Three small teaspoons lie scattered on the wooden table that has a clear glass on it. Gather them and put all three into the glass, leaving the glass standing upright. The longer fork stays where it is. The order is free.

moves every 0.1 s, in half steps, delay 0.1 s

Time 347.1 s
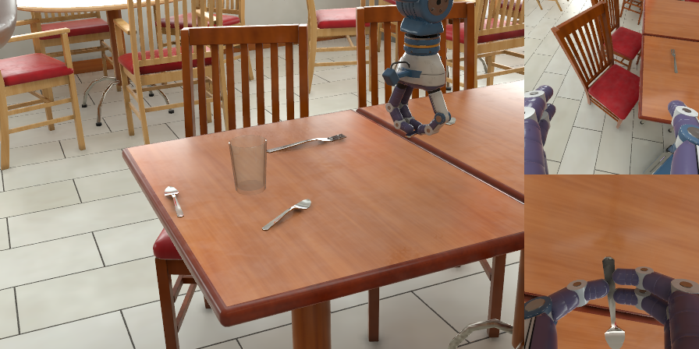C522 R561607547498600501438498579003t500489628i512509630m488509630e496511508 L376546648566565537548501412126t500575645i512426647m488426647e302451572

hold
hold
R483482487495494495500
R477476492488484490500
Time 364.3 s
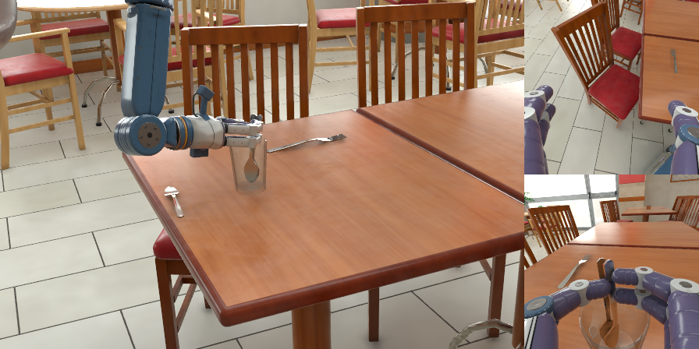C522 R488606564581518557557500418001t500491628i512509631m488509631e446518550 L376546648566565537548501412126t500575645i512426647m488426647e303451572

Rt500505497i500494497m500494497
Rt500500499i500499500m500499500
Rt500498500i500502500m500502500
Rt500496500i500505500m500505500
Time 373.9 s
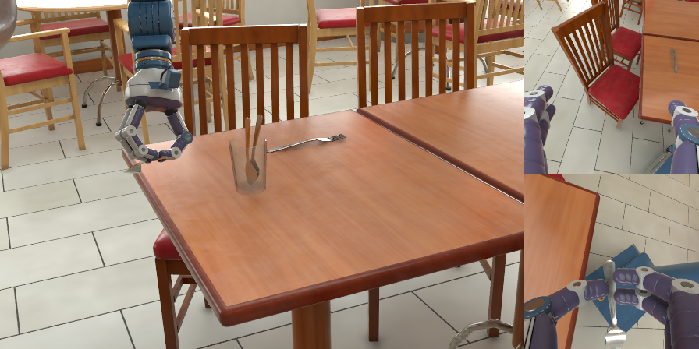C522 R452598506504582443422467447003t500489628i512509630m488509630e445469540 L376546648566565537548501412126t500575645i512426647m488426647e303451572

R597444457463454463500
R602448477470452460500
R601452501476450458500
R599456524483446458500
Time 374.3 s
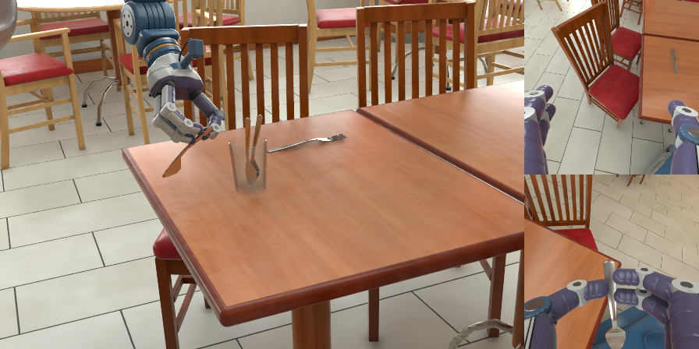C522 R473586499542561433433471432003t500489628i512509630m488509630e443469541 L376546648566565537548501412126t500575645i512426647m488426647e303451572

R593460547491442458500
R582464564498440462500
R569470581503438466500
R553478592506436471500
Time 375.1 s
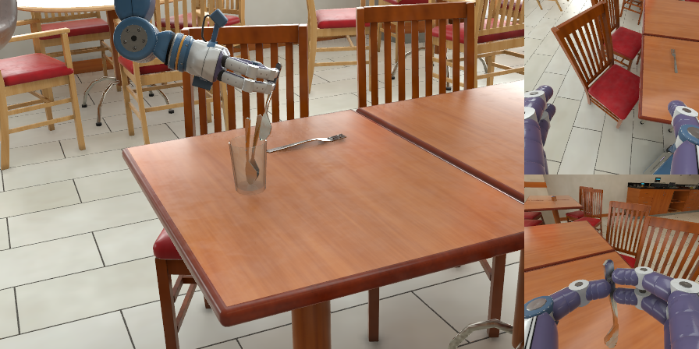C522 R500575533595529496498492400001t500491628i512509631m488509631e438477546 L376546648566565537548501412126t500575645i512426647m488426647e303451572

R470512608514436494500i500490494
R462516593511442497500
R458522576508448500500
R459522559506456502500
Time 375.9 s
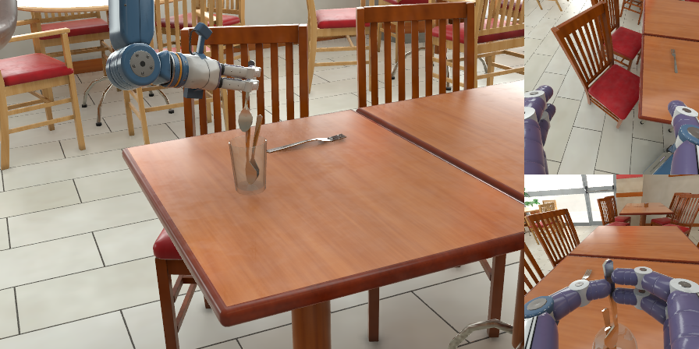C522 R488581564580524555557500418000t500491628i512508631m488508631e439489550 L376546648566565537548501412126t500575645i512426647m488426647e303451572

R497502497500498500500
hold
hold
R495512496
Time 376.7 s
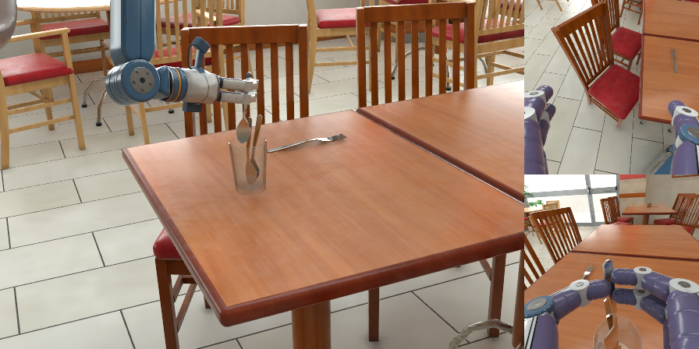C522 R487590564580522556557500418000t500491628i512508630m488508630e441500551 L376546648566565537548501412126t500575645i512426647m488426647e303451572

R498556493502500499500t500508496i500490493m500490493
R497554495502500499500
R497546495
R495536495
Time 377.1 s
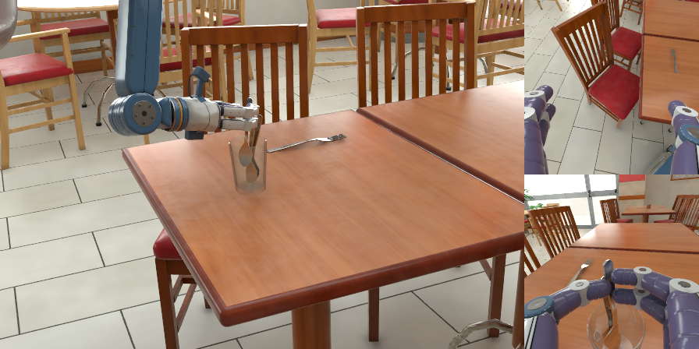C522 R487600563580520556557500418000t500491628i512508630m488508630e443510551 L376546648566565537548501412126t500575645i512426647m488426647e303451572

R497528495
R497518497
R499508498
hold
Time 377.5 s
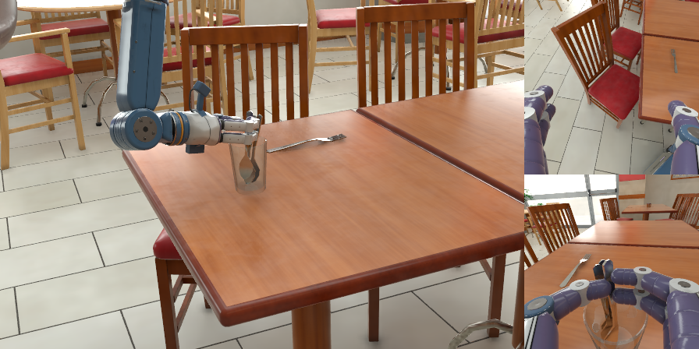C522 R487605563580520556557500418000t500491628i512508630m488508630e444516550 L376546648566565537548501412126t500575645i512426647m488426647e303451572

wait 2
Rt500504498i500495497m500495497
Rt500501500i500499500m500499500
Rt500498500i500502500m500502500
Rt500495500i500505500m500505500
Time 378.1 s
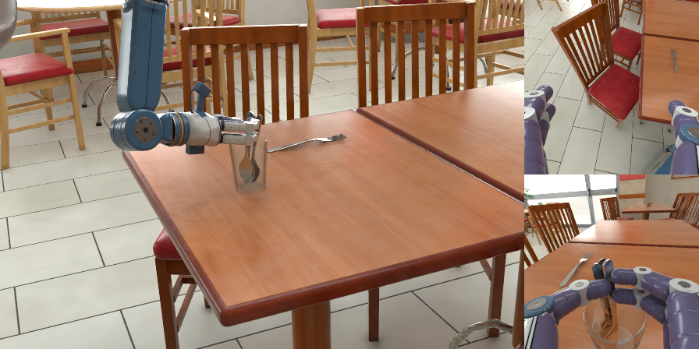C522 R487605563580520556557500418000t500491628i512508631m488508631e445516550 L376546648566565537548501412126t500575645i512426647m488426647e303451572

Rt500492501i500509500m500509500
Rt500493501i500507500m500507500
Rt500496501
hold
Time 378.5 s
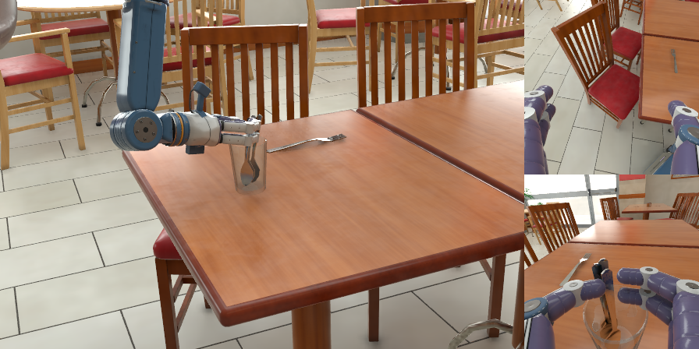C522 R487605563580520556557500418015t500483629i512515631m488515631e445516550 L376546648566565537548501412126t500575645i512426647m488426647e303451572

hold
hold
hold
hold
R499480498t500496500i500504500m500504500
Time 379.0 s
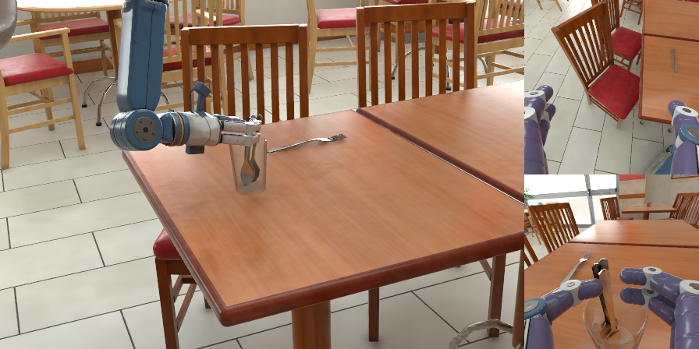C522 R487605563580520556557500418016t500483629i512516631m488516631e445516550 L376546648566565537548501412126t500575645i512426647m488426647e303451572

R501458498
R501434498t500497500
R495424495499500502500
R481424486496500505500
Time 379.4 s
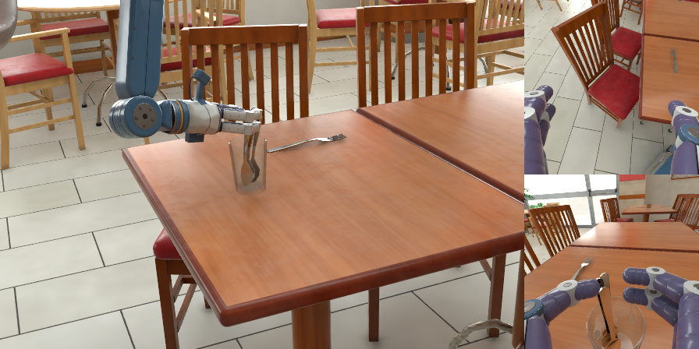C522 R487596564580520556558500418023t500479629i512520631m488520631e442504551 L376546648566565537548501412126t500575645i512426647m488426647e303451572

R469436477496502507500
R461456470496502505500
R466478474
R482494484
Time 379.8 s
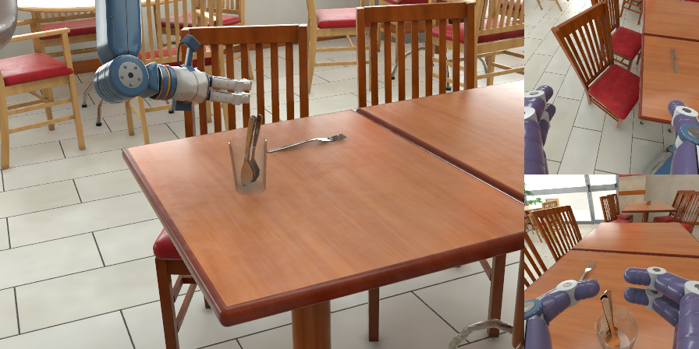C522 R482585560579525556558501418024t500479629i512520631m488520631e430495552 L376546648566565537548501412126t500575645i512426647m488426647e303451572

hold
hold
hold
R519482491497500503500
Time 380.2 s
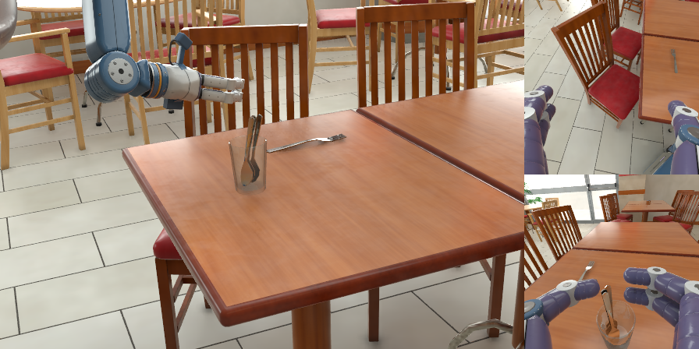C522 R480584558579525556557500418024t500479629i512520631m488520631e425495552 L376546648566565537548501412126t500575645i512426647m488426647e303451572

R544464485493500509500
R564452480490500512500
R572450479490500512500
R570452478493500510500
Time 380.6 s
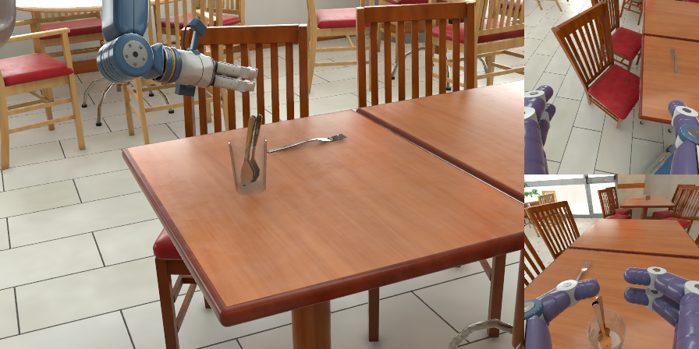C522 R488578557578532554557500418024t500479629i512520631m488520631e444483547 L375546648566565537548501412126t500575645i512426647m488426647e302451572

R558458479493500510500
R533474484
R513490491
hold
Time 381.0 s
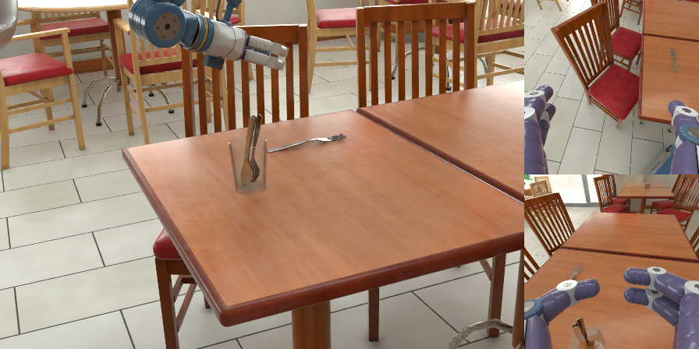C522 R499570554575540552557500418024t500479629i512520631m488520631e477470519 L376545648566565537548502412126t500575645i512426647m488426647e302451572

hold
hold
hold
R503498488
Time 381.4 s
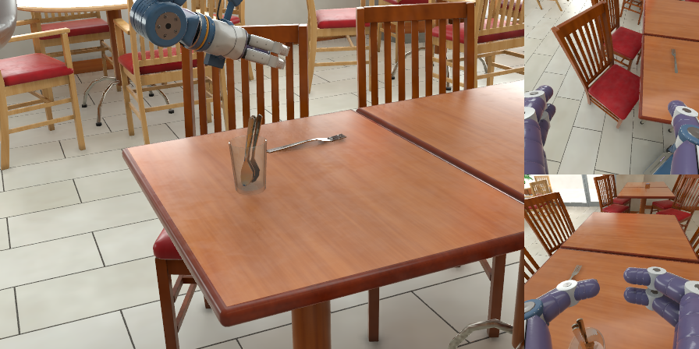C522 R499570554575539552557499418024t500479629i512520631m488520631e477470519 L376546649566565537548501412126t500575645i512426647m488426647e303451572

R505498489
hold
hold
R502500494
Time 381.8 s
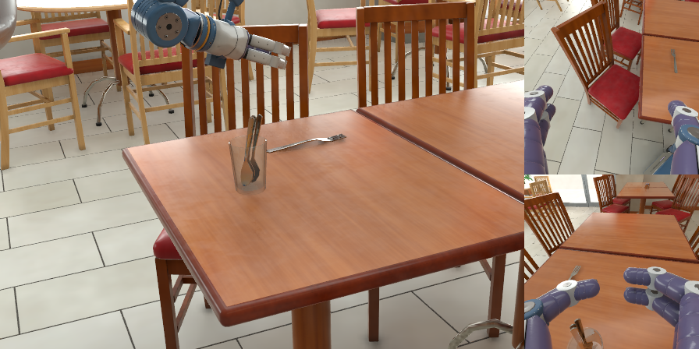C522 R500570553575539552557499418024t500479629i512520631m488520631e479470517 L376546648566565537548501412126t500575645i512426647m488426647e303451572

hold
hold
hold
hold
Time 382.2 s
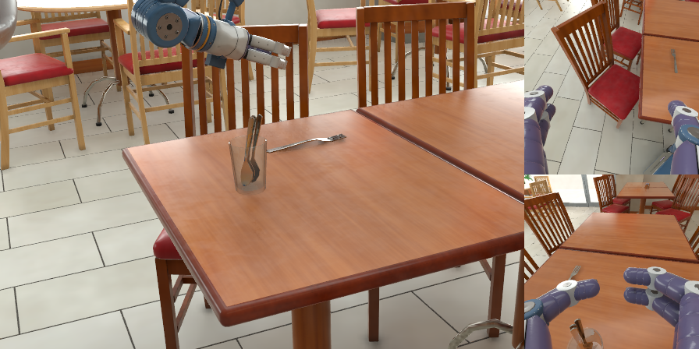C522 R500570554575539552557499418024t500479629i512520631m488520631e479470517 L376546648566565537548501412126t500575645i512426647m488426647e303451572

hold
hold
hold
hold
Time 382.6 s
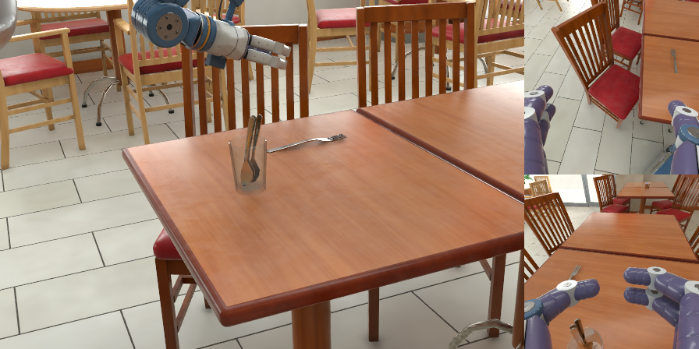C522 R500570554575539552557499418024t500479629i512520631m488520631e479470517 L376546648566565537548501412126t500575645i512426647m488426647e303451572

done
